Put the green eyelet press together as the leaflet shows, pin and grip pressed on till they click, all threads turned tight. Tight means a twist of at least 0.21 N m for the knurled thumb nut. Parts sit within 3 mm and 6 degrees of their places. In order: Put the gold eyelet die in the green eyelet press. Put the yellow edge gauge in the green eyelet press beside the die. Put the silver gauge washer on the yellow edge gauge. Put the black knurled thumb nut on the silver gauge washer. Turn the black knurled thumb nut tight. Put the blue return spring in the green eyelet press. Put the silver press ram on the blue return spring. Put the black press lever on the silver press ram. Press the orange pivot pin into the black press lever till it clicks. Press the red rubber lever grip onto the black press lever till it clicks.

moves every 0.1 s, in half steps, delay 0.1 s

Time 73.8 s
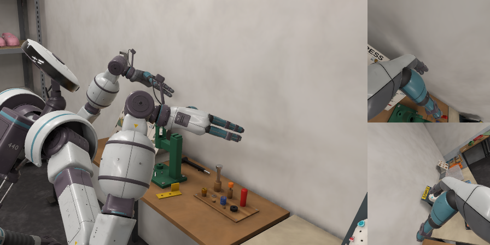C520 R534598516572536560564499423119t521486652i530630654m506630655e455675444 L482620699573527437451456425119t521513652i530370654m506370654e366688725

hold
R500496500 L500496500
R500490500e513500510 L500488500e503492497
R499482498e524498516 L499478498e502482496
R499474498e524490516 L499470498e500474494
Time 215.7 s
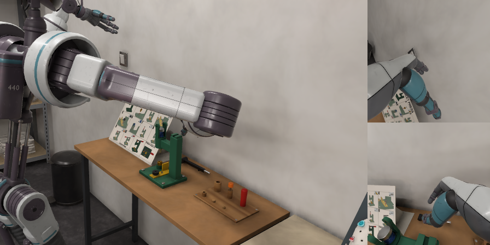C520 R519663658465574557581493558022t522529653i522588654m509554592e530590506 L411553768596527490504455411119t521514652i530370654m506370654e305618706

R523604546504518517500e498574557
R522604547503514516500
R520600546503512513500
R518592540502510509500
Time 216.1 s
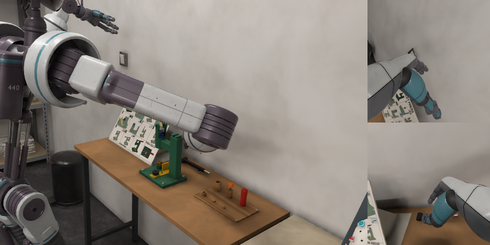C520 R523684668462568563587503549022t522529653i522588654m509554592e529605518 L411553768596527490504455411119t521514652i530370654m506370654e305618706

R509582524501506504500
R505560512501504502500e486542520
R501534502
hold
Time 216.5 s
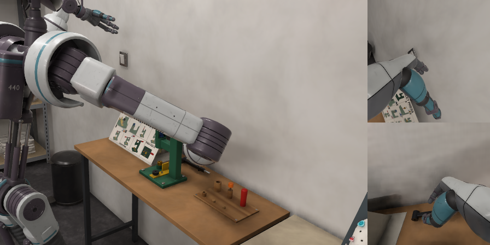C520 R526699673462566565588506546022t522529653i522588654m509554592e526615523 L411553768596527490504455411119t521514652i530370654m506370654e305618706

hold
hold
hold
R498508504t500501500
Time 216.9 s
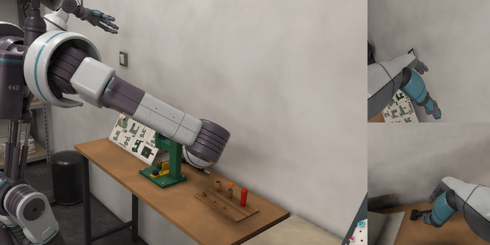C520 R525700673462566565589506546022t522529653i522588654m509554592e526615523 L411553768596527490504455411119t521514652i530370654m506370654e305618706

R497516505t500504500i500496500
R498524504
R501530502t500504500
R500530500t500503500i501496500
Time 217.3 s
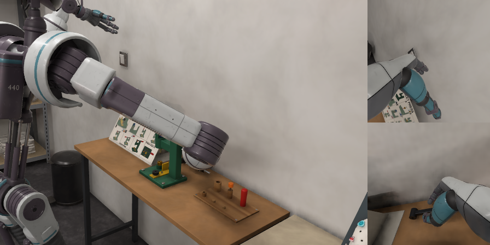C520 R525704674462566565589506546017t522532653i523584654m509554592e525617524 L411553768596527490504455411119t521514652i530370654m506370654e305618706

R498524501t499500500i500499500
R500514500t500508498i501491498m500500498
R500504500t500501500i500499500m500500501
Rt501504499i501496499m499500500
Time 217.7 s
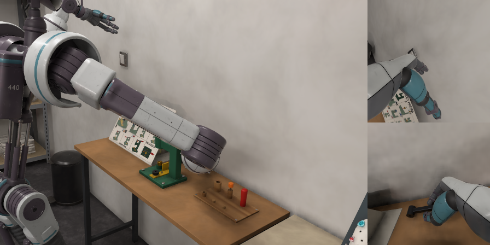C520 R525708674462566565589505546009t522537652i524578654m509554591e523621525 L411553768596527490504455411119t521514652i530370654m506370654e305618706

Rt501511497i502489497m500500497
Rt501514496i502487496m500500496
Rt501516495i502484495m500500496
Rt501516495i502484494m500500496
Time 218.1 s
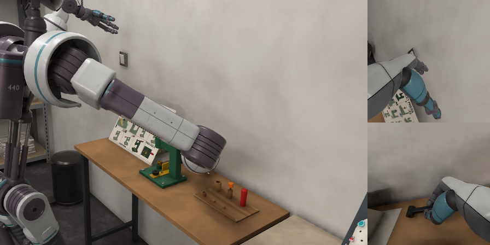C520 R525708674462566565589506546000t522544651i524573652m509554588e523621525 L411553768596527490504455411119t521514652i530370654m506370654e305618706

Rt502517495i503483494m500500496
Rt501511497i502488497m500500496
Rt501506498i501492498m500500496
Rt501509497i502489496m500500496
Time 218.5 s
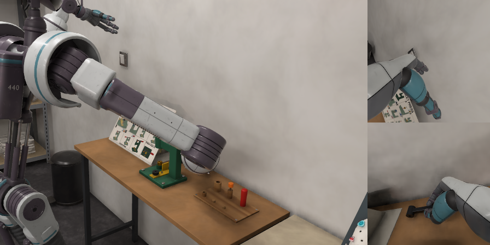C520 R525708674462566565589506546000t522544651i524574653m509555583e523621525 L411553768596527490504455411119t521514652i530370654m506370654e305618706

Rt501512496i502486495m500500497
Rt501515495i502484494m500501498
Rt502517494i503482493
Rm500501499
Rt502518494i503481493
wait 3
R500486500
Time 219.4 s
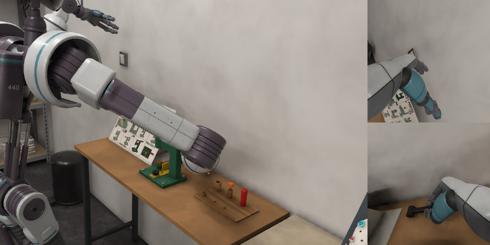C520 R525708674462566565589506546000t522545651i524573653m509556579e523621525 L411553768596527490504455411119t521514652i530370654m506370654e305618706

R500468500
R497440497498500501500t503519494i504480493
R491420486e524438482
R485410476498500504500e524428472
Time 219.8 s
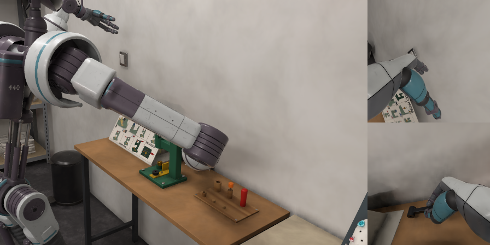C520 R525702673462566565589506546000t521545651i524573653m509556579e525617524 L411553768596527490504455411119t521514652i530370654m506370654e305618706

R477408470498500507500t503521493i502478492e520428465
R473404468496500508500
R472406466495498510500
R470404470495498510500
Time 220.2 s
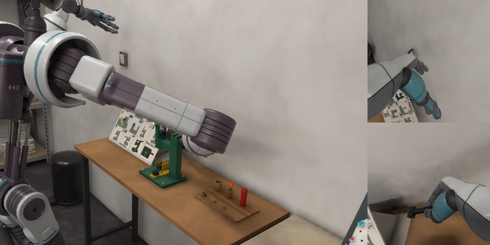C520 R520683668460566564589510545000t521544652i524572654m509556579e529602516 L411553768596527490503455411119t521514652i530370654m506370654e305618706

R467404470493498511500t505522492
R466404472493498511500
R464404473492498512500e504440471
R461406473490498513500e501444473
